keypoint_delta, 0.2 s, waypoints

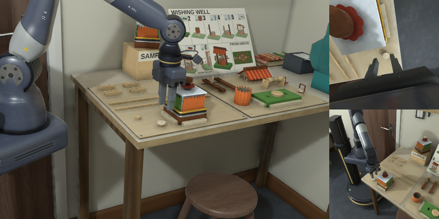R 36 435 1071, 0 100 0, 54 0 -84, 35. Base. Camera 507, 3 39 92, 100 -7 0

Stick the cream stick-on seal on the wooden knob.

R492522491499501500501501501 B500500500
